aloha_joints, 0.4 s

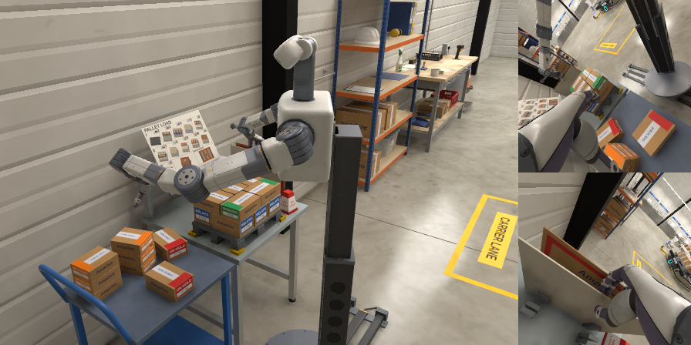R joints 32 69 -54 37 53 -64 99, 326 -830 290, 0 0 -100, -48 -88 0, 26, tips 15 26 124, 24 67 125, 7 68 125, -10 40 66, -21 39 60. L joints 67 11 -57 48 -89 98 74, 607 58 430, 10 -8 -99, 72 70 2, 96, tips 15 28 114, 21 -121 114, 4 -122 115, -13 -122 112, -28 -118 91. Torso joints 937. Base. Camera 39 1450 1202, 10 -91 -41, -99 -11 -1
[1.172, 0.197, -0.998, 0.835, -1.545, 1.703, 1.296, 1.00, 0.015, 0.028, 0.114, 0.021, -0.121, 0.114, 0.004, -0.122, 0.115, -0.013, -0.122, 0.112, -0.028, -0.118, 0.091, 0.552, 1.198, -0.934, 0.653, 0.925, -1.108, 1.728, 0.27, 0.015, 0.026, 0.124, 0.024, 0.067, 0.125, 0.007, 0.068, 0.125, -0.010, 0.040, 0.066, -0.021, 0.039, 0.060, 0.937, 0.000, 0.000, 0.000]

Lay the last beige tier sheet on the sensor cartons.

[1.171, 0.197, -0.998, 0.836, -1.545, 1.703, 1.297, 1.00, 0.015, 0.027, 0.114, 0.021, -0.121, 0.114, 0.004, -0.123, 0.115, -0.013, -0.122, 0.112, -0.028, -0.119, 0.091, 0.551, 1.199, -0.934, 0.654, 0.925, -1.109, 1.730, 0.11, 0.015, 0.034, 0.124, 0.024, 0.058, 0.125, 0.007, 0.059, 0.125, -0.010, 0.040, 0.066, -0.021, 0.039, 0.060, 0.937, 0.000, 0.000, 0.000]
